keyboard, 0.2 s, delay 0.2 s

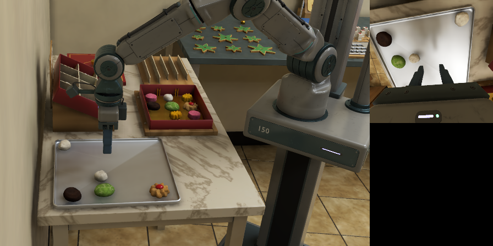R -130 696 1152, 0 100 1, -14 0 99, 40. Base. Camera 755, 5 47 88, 100 -10 0

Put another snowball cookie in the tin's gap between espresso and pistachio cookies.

> a8 f1 s15
